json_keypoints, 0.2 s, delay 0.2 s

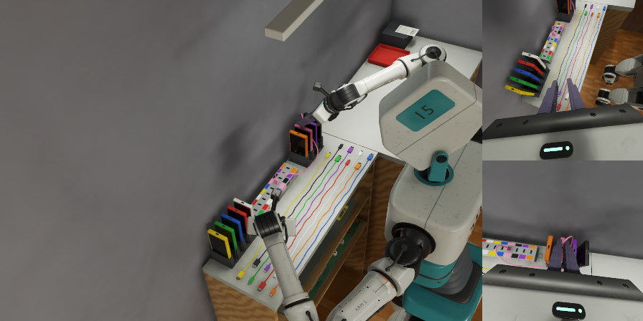R 598 -227 182, 66 0 -75, 0 -100 0, 6. L 422 257 231, 27 -49 -83, -89 -45 -3, 24. Base. Camera -139 1036 1544, 44 -53 -72, -83 -55 -11
{"right": {"points": [518.7, -226.3, 271.7, 598.1, -213.7, 181.7, 598.0, -239.6, 181.8]}, "left": {"points": [388.7, 315.5, 330.5, 402.0, 247.3, 230.2, 441.1, 267.1, 231.5]}, "base": [0.0, 0.0, 0.000]}

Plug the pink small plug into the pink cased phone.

{"right": {"points": [516.9, -226.9, 253.7, 594.1, -217.4, 161.8, 594.1, -237.4, 161.9]}, "left": {"points": [389.8, 315.1, 330.3, 402.9, 246.9, 230.0, 442.0, 266.8, 231.2]}}
